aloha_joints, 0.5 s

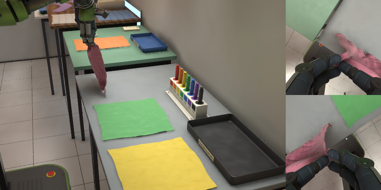R joints -14 -16 122 28 -77 135, 383 -93 240, 0 0 -100, -50 -86 0, 0, tips 0 -16 144, 12 -1 145, -12 -2 144. L joints -12 -14 121 29 -79 134, 391 100 239, -1 0 -100, 50 -87 -1, 0, tips 0 17 143, 12 4 145, -12 6 143. Torso joints 835. Base. Camera 217 -1310 634, 26 85 -46, 95 -30 0
[-0.216, -0.250, 2.103, 0.505, -1.376, 2.332, 0.00, 0.000, 0.017, 0.143, 0.012, 0.004, 0.145, -0.012, 0.006, 0.143, -0.243, -0.275, 2.124, 0.494, -1.350, 2.358, 0.00, 0.000, -0.016, 0.144, 0.012, -0.001, 0.145, -0.012, -0.002, 0.144, 0.835, 0.000, 0.000, 0.000]

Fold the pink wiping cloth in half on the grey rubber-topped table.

[-0.197, -0.198, 1.979, 0.528, -1.320, 2.267, 0.00, 0.000, 0.010, 0.141, 0.012, 0.009, 0.142, -0.012, 0.007, 0.142, -0.220, -0.220, 2.001, 0.513, -1.299, 2.304, 0.00, 0.000, -0.009, 0.140, 0.012, -0.007, 0.142, -0.012, -0.008, 0.141, 0.835, 0.000, 0.000, 0.000]
